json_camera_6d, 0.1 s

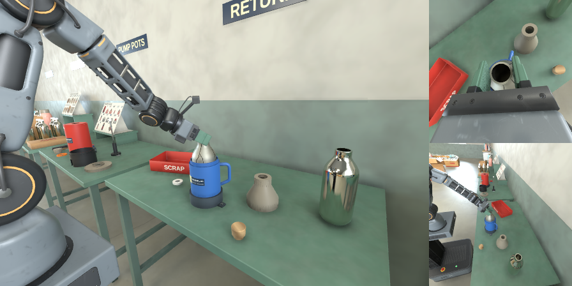R -38 -17 678, 80 42 43, 36 23 -90, 42. Camera 399, -4 -96 -26
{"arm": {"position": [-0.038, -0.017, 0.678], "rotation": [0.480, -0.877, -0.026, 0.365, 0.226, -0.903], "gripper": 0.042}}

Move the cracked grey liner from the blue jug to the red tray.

{"arm": {"position": [-0.038, -0.019, 0.677], "rotation": [0.480, -0.877, -0.026, 0.365, 0.226, -0.903], "gripper": 0.037}}
